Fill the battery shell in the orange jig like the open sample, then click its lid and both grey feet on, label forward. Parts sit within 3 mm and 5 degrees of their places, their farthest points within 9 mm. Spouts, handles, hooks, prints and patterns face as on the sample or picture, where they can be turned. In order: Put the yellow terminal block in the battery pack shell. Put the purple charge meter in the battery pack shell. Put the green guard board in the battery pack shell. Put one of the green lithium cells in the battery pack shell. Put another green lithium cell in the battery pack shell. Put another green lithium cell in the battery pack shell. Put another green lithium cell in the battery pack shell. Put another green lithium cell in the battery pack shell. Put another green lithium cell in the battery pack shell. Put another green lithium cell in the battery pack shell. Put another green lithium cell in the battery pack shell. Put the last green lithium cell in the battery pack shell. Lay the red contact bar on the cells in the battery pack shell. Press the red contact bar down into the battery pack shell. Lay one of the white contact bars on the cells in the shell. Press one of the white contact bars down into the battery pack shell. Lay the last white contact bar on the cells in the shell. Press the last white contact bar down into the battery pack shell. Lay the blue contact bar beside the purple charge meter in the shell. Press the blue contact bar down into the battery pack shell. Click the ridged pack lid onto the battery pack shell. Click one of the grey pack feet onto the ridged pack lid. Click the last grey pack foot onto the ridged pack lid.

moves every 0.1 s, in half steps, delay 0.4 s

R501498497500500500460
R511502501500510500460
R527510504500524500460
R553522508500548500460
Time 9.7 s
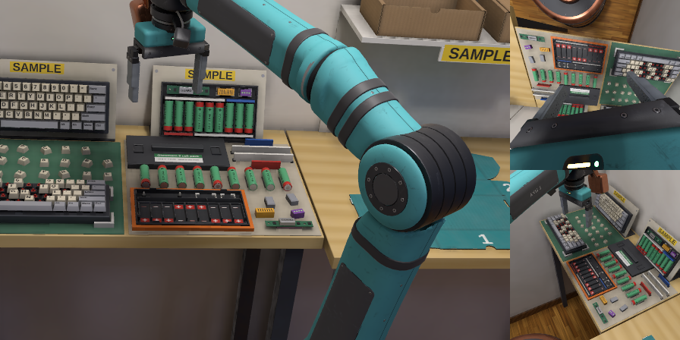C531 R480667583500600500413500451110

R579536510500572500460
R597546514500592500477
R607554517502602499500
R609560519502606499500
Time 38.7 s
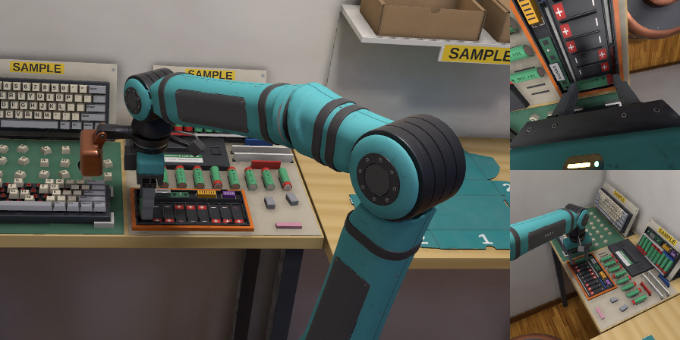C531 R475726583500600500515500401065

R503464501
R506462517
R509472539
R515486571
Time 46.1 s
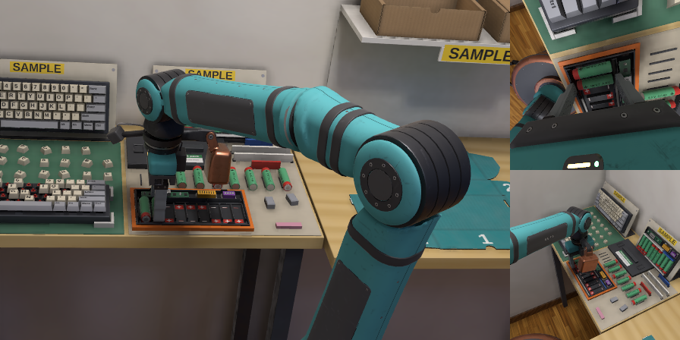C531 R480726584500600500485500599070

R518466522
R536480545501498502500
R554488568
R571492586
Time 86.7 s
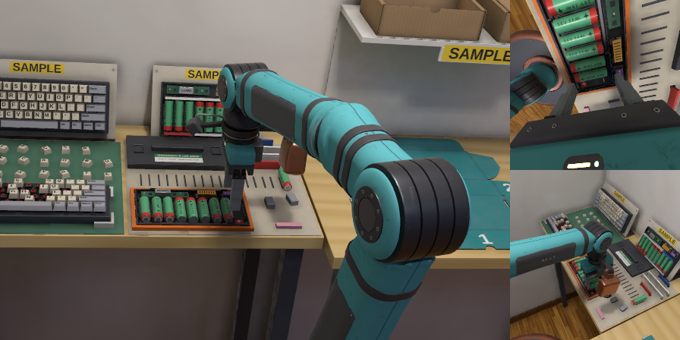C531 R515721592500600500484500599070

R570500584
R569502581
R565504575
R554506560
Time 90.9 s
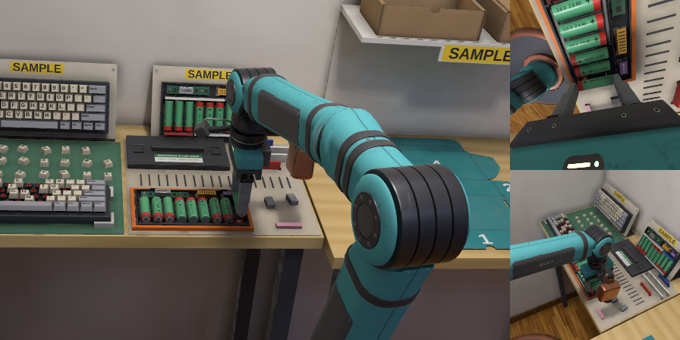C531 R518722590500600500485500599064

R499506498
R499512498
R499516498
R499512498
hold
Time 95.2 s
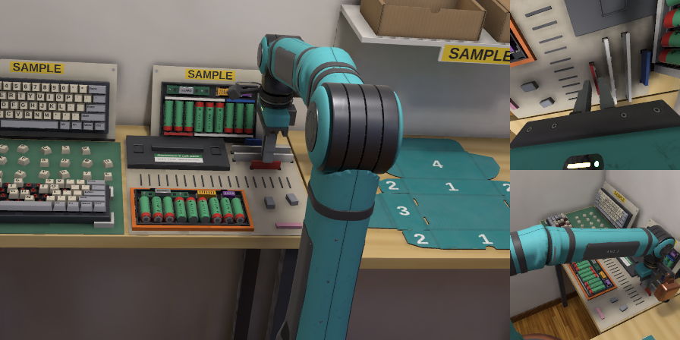C531 R532724636500600500485500599014

hold
hold
hold
R499498498500500500486
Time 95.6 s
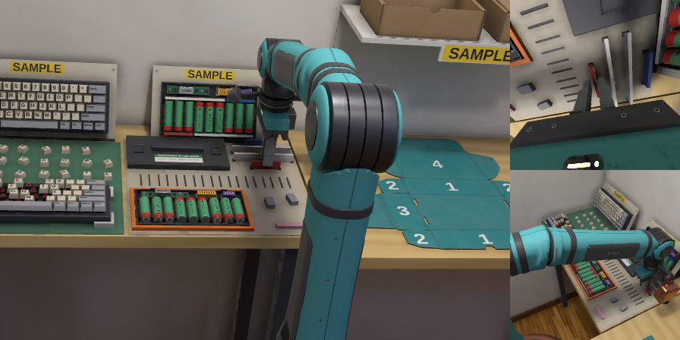C531 R532726637500600500485500599014

hold
hold
hold
R499492498
R499486498
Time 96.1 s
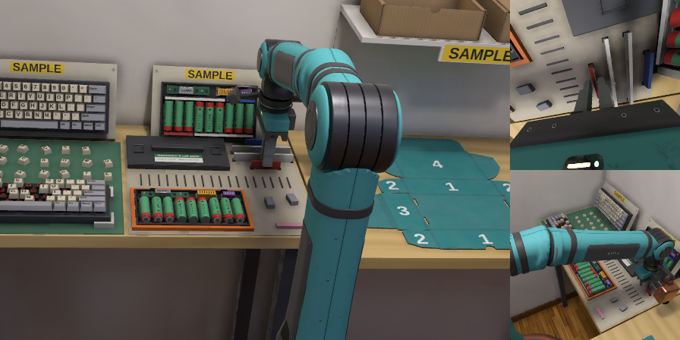C531 R532726637500600500485500599004

R499474498
R499466498
R494462489
R483464474
R463470453
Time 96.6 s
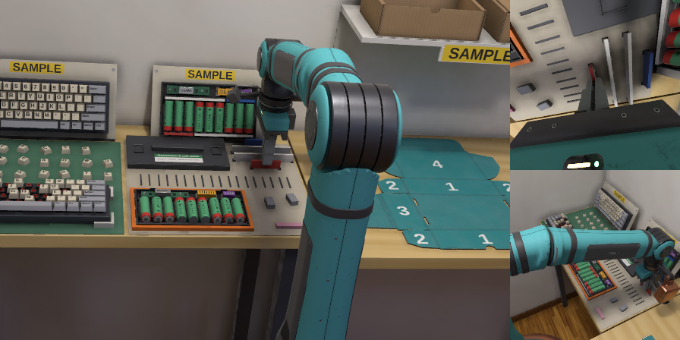C531 R532726637500600500485500599004

R443476430
R428484410
R418490399
R415494395
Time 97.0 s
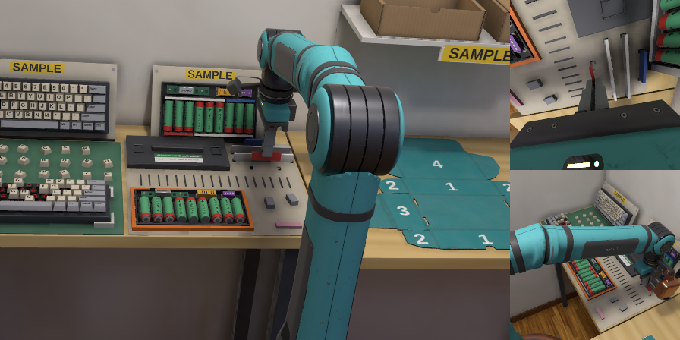C531 R531720635500600500485500599004

R415496395
R414498393
R414498393
R414500393499498503500
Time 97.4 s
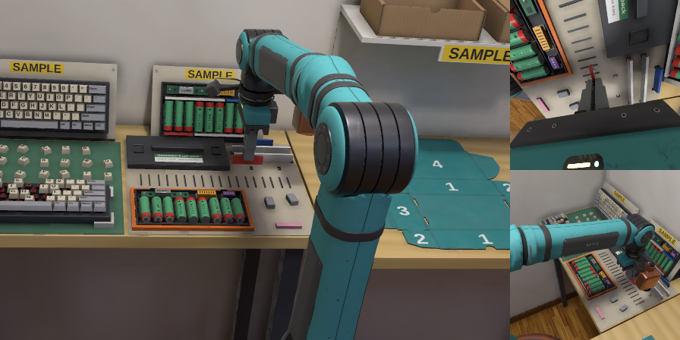C531 R520717621501600500485500599004

R414500393
R417502395
R418506399
R429512412
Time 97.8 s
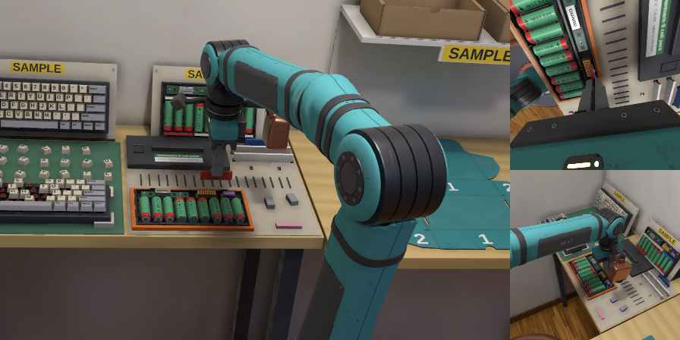C531 R504716602501600501485500599004

R444518432
R466520454
R484520478
R495516491
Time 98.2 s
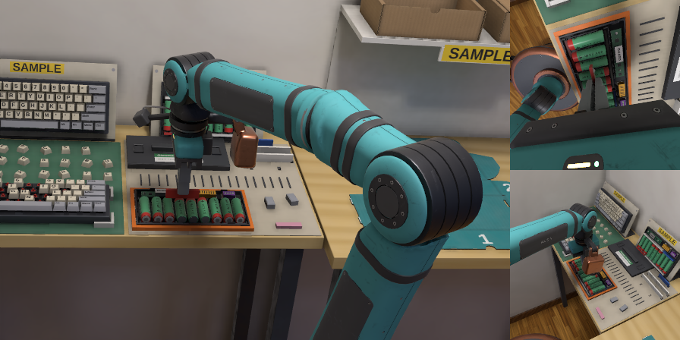C531 R489717584501600501485499599004

R499512498
hold
hold
hold
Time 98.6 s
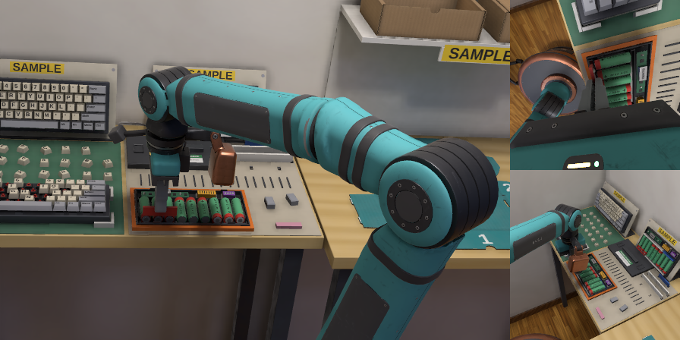C531 R481721574500600500485500599004

R500502500
R500504500
R500508500
R501506497
R502508499
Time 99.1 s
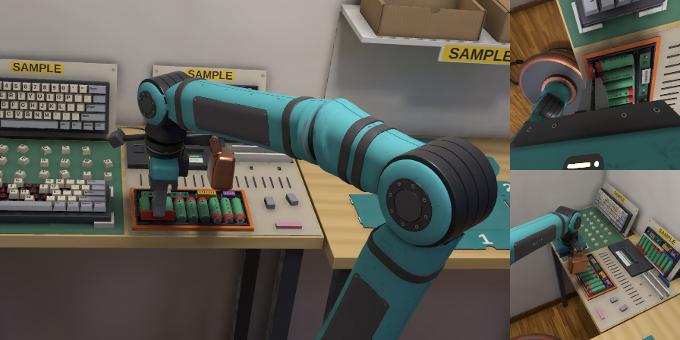C531 R481722574500600500485500599004

R502508499
hold
hold
hold
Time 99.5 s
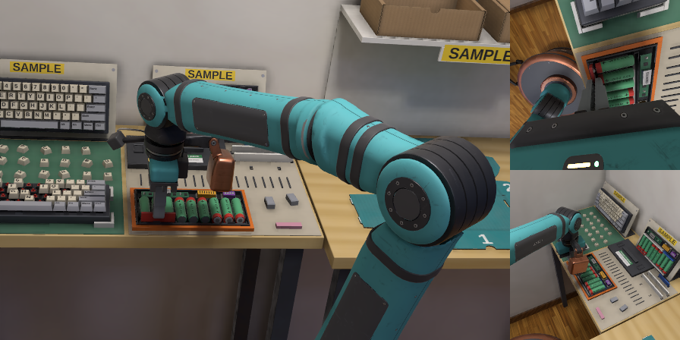C531 R481724574500600500484500599004

R499502498500500500510
R499502498500500500508
hold
hold
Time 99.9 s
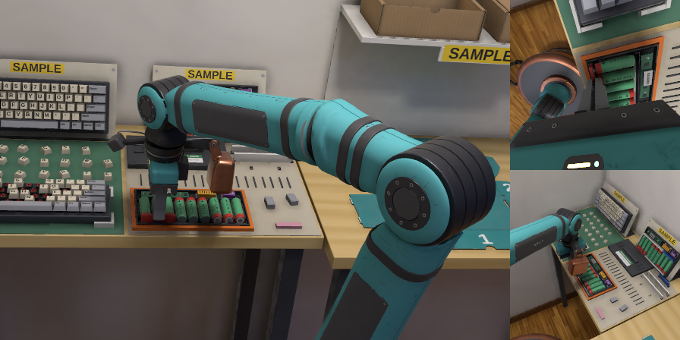C531 R481725574500600500485500599004

R502496499
R502486499
R501476497
R502478487
R505490477
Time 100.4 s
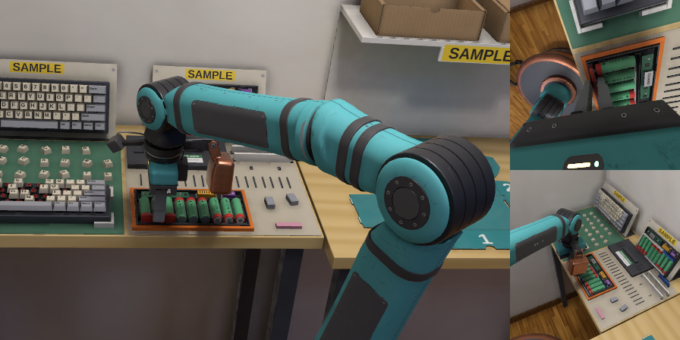C531 R481725574500600500485500599012

R506504479
R503512489
R499518498
R499522498
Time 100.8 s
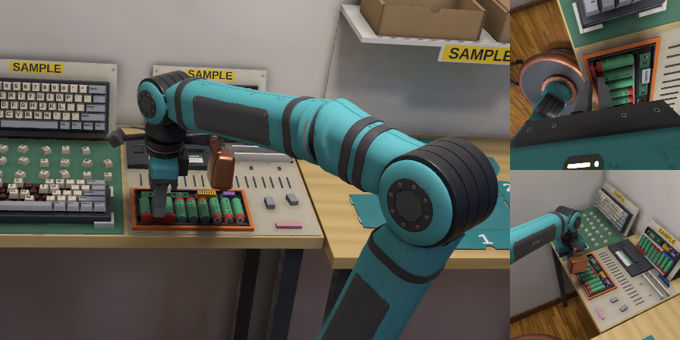C531 R481722573500600500485500599012

R501524497
R501526497
R502526499
hold
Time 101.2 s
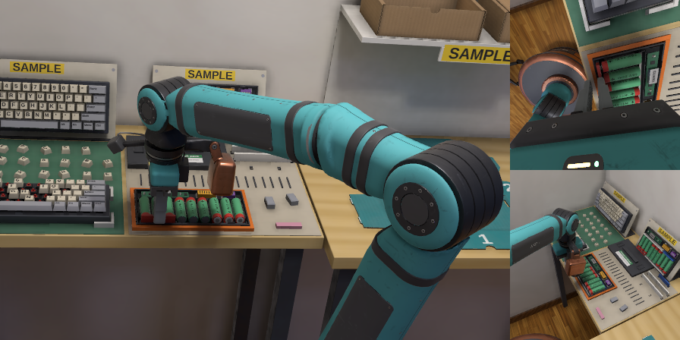C531 R482724572500600500485500599011

hold
R501506497
R503488501
R511478513
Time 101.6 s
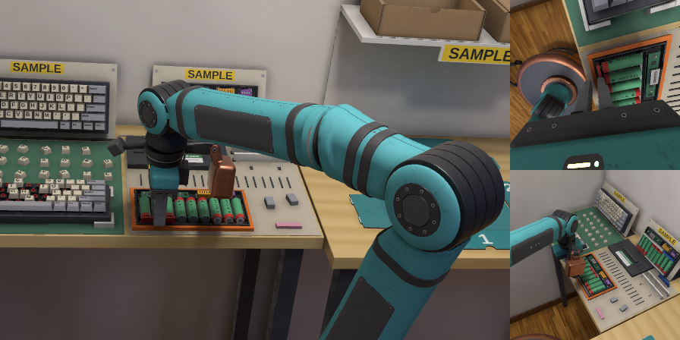C531 R482725572499600501485499599011

R523472530
R540476556
R555482577
R565488594
R571492601
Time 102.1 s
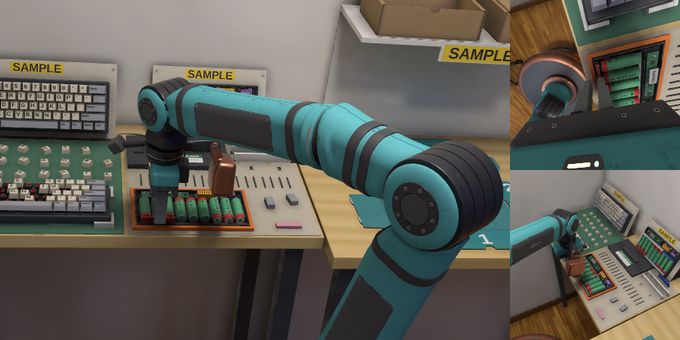C531 R482724572500600500485500599012

R573494606
R573498606
R573498606
R573498606
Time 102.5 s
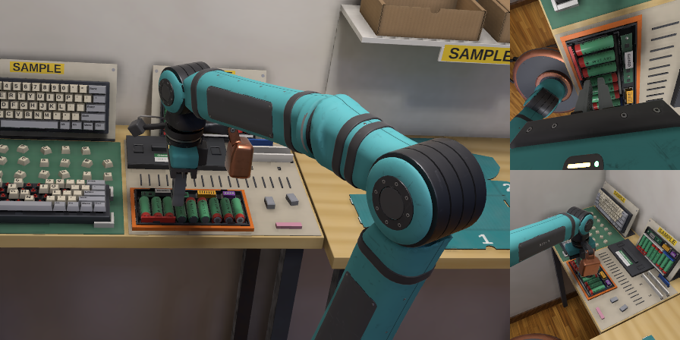C531 R490720585499600499484501599012

R575496606
R573498606
R573498606
R572498605
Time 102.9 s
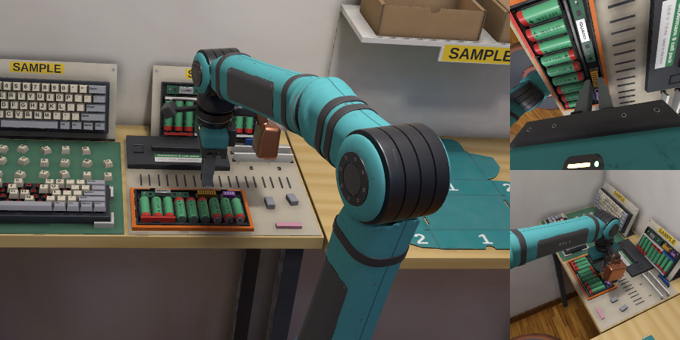C531 R503720604499600499484501599012

R571498601
R567500594501502497500
R553502577
R538504557
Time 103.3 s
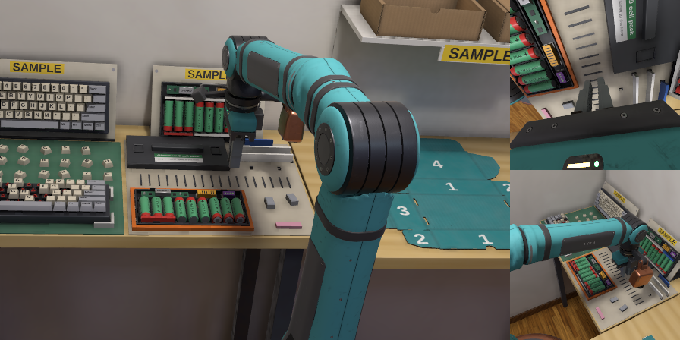C531 R516720623499600499484501599012

R521506531
R508510512
R500510500502500499500
R499508498
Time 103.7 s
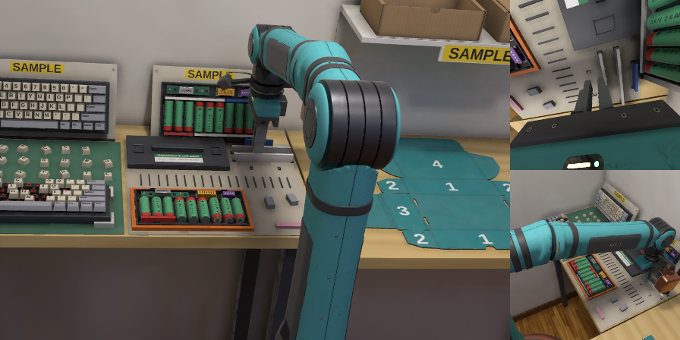C531 R528720640500600499485501599012

hold
hold
hold
R503504495
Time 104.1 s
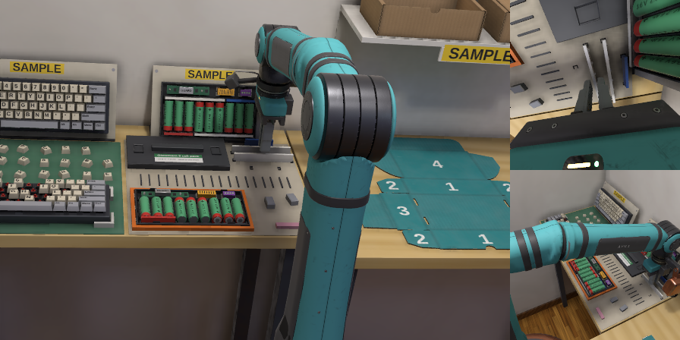C531 R530722645500600499485501599012

R504512494
R504516494500498500500
R501514497
R499508498
hold
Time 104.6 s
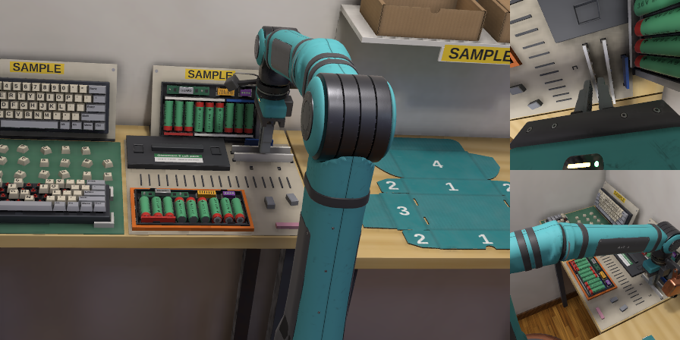C531 R531723645500600500485500599012

hold
hold
R499498498500500500488
hold
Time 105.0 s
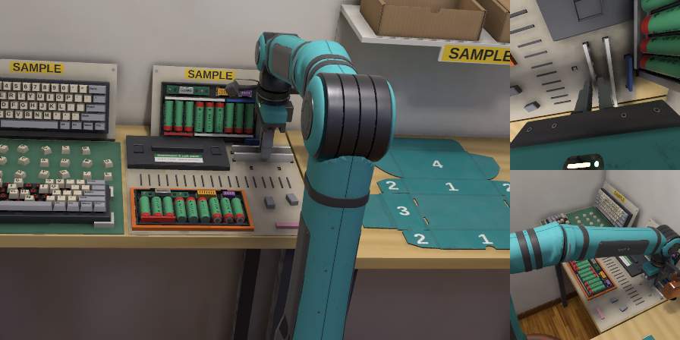C531 R531726644500600500484500599012

hold
hold
R499494498
R499486498
R501476497
